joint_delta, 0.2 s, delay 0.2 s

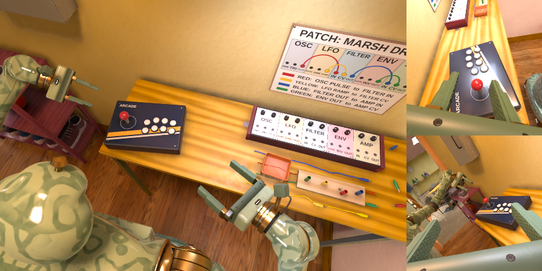R joints -1 47 62 144 -74 83 -23, 318 -268 328, 49 86 -12, 80 -50 -33, 110. L joints 71 57 -38 98 -88 94 -103, 525 217 236, 9 -84 -54, -91 15 -39, 48. Torso joints 241. Base. Camera 141 -281 897, 44 13 -89, 24 -97 -2

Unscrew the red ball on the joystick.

R500500500500500500500500 L639438361484347611476500 B500500500
